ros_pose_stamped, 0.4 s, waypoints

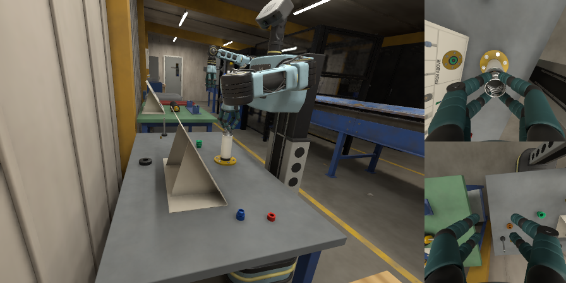R 222 -504 352, 0 0 -100, 3 100 0, 50, tips 19 -33 131, 19 33 131, -19 33 131, -19 -33 131. L 240 -2 184, 0 -6 -100, -94 -34 2, 10, tips 19 12 130, 19 -13 131, -19 -13 130, -19 13 130. Base. Camera 549 858 401, -25 -92 -31, -97 24 6
right_pose: {position: {x: 0.2216, y: -0.5041, z: 0.3515}, orientation: {x: -0.015, y: -1.000, z: 0.001, w: 0.000}}
right_gripper: {position: 0.0501}
right_thumb: {thumb_x: 0.0190, thumb_y: -0.0329, thumb_z: 0.1314}
right_index: {index_x: 0.0186, index_y: 0.0334, index_z: 0.1308}
right_middle: {middle_x: -0.0186, middle_y: 0.0334, middle_z: 0.1312}
right_ring: {ring_x: -0.0186, ring_y: -0.0331, ring_z: 0.1310}
left_pose: {position: {x: 0.2403, y: -0.0023, z: 0.1844}, orientation: {x: 0.817, y: -0.576, z: 0.015, w: 0.024}}
left_gripper: {position: 0.0097}
left_thumb: {thumb_x: 0.0191, thumb_y: 0.0124, thumb_z: 0.1302}
left_index: {index_x: 0.0186, index_y: -0.0134, index_z: 0.1306}
left_middle: {middle_x: -0.0186, middle_y: -0.0133, middle_z: 0.1299}
left_ring: {ring_x: -0.0186, ring_y: 0.0130, ring_z: 0.1299}
base: {forward: 0.0000, left: 0.0000, turn_left: 0.000}

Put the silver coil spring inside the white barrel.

right_pose: {position: {x: 0.2216, y: -0.5040, z: 0.3516}, orientation: {x: -0.015, y: -1.000, z: 0.002, w: 0.000}}
right_gripper: {position: 0.0506}
right_index: {index_x: 0.0186, index_y: 0.0336, index_z: 0.1308}
right_middle: {middle_x: -0.0186, middle_y: 0.0333, middle_z: 0.1312}
right_ring: {ring_x: -0.0186, ring_y: -0.0333, ring_z: 0.1310}
left_pose: {position: {x: 0.2403, y: -0.0023, z: 0.1729}, orientation: {x: 0.817, y: -0.576, z: 0.016, w: 0.024}}
left_gripper: {position: 0.0000}
left_thumb: {thumb_x: 0.0176, thumb_y: 0.0043, thumb_z: 0.1271}
left_index: {index_x: 0.0201, index_y: 0.0006, index_z: 0.1247}
left_middle: {middle_x: -0.0166, middle_y: -0.0004, middle_z: 0.1241}
left_ring: {ring_x: -0.0166, ring_y: -0.0008, ring_z: 0.1233}
base: {forward: -0.0001, left: 0.0000, turn_left: 0.000}
